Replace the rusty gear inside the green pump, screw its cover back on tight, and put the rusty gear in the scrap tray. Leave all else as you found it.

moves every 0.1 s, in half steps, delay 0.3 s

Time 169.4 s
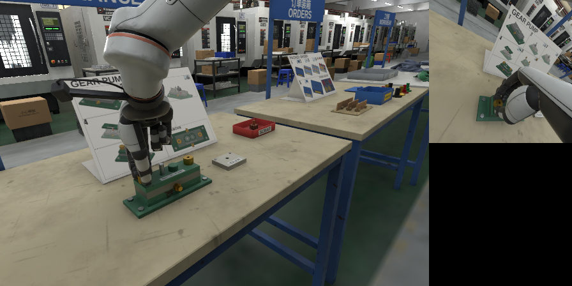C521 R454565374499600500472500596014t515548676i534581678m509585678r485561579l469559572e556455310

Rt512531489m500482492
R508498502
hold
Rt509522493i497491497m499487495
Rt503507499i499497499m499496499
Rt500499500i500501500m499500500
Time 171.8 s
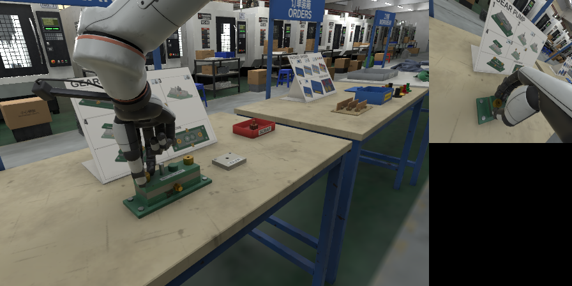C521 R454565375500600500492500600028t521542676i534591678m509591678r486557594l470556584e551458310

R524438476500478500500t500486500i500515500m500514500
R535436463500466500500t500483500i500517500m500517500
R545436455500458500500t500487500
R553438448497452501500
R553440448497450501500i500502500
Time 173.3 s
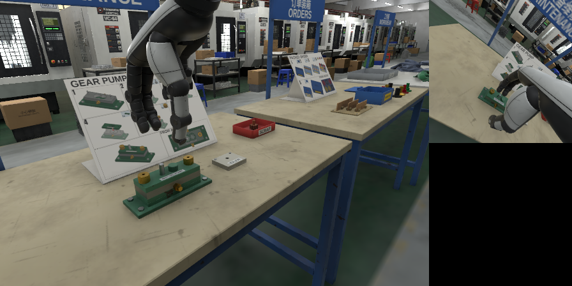C521 R473533354499600500432500573070t521521677i534612678m509612678r486557594l470556584e591440296

hold
hold
hold
hold
hold
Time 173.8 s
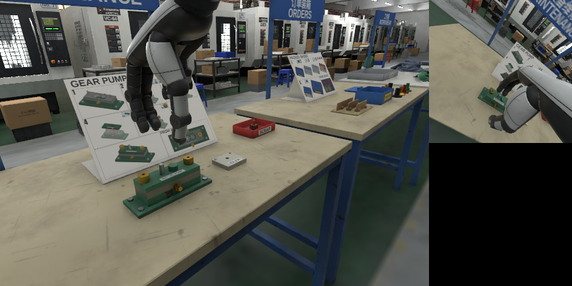C521 R473533355500600500432500573070t521521677i534612678m509612678r486557594l470556584e591440296

hold
hold
hold
hold
hold
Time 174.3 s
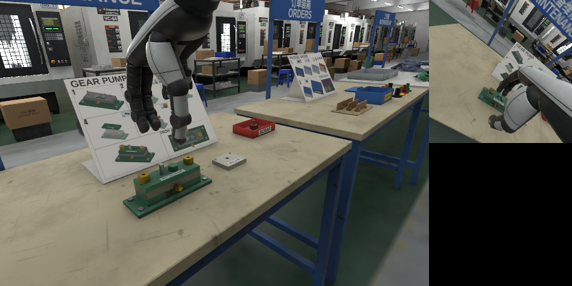C521 R473533355500600500432500573070t521521677i534612678m509612678r486557594l470556584e591440296

done
